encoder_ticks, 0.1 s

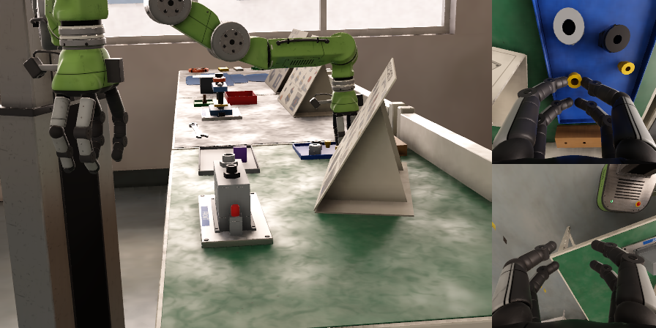R joints 49 -36 94 53 123 144 -23, 316 -470 207, 0 0 -100, -11 99 0, 52, tips 18 -34 147, 18 34 146, -18 34 147, -18 -33 146. L joints 38 0 45 45 34 -104 -73, 449 479 26, 6 2 -100, -38 93 0, 16, tips 18 16 147, 18 -16 146, -18 -8 144, -18 9 143. Torso joints 792. Base. Camera 843 -1201 412, -37 90 -24, 93 37 -3
2609,1636,3121,2648,3445,3692,1785,52,18,-34,147,18,34,146,-18,34,147,-18,-33,146,2481,2047,2555,2561,2434,864,1214,16,18,16,147,18,-16,146,-18,-8,144,-18,9,143,792,0,0,2048

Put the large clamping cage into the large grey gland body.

2609,1636,3121,2648,3445,3692,1785,52,18,-34,147,18,34,147,-18,34,147,-18,-34,146,2481,2048,2555,2561,2433,864,1214,0,18,-3,137,18,11,132,-18,9,134,-18,-8,134,792,0,0,2048
